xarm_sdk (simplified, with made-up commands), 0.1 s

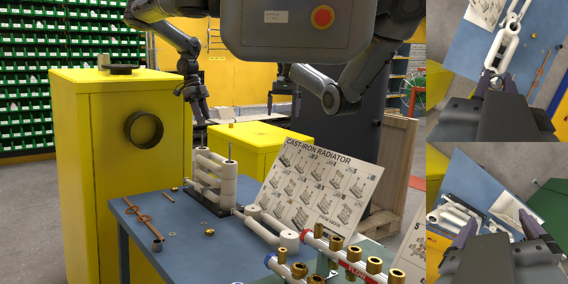R 535 6 347, 0 0 -100, 0 -100 0, 94. L 480 314 322, -23 -35 -91, -84 55 0, 32. Base. Camera -940 15 608, 95 17 -26, 18 -98 3
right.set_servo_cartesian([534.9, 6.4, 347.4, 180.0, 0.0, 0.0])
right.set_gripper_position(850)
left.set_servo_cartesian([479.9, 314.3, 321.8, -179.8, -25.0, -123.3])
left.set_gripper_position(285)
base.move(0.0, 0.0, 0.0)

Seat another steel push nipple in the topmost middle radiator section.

right.set_servo_cartesian([534.6, 6.2, 347.6, 180.0, 0.0, 0.0])
left.set_servo_cartesian([487.6, 310.6, 308.8, -179.8, -24.9, -122.8])
left.set_gripper_position(0)
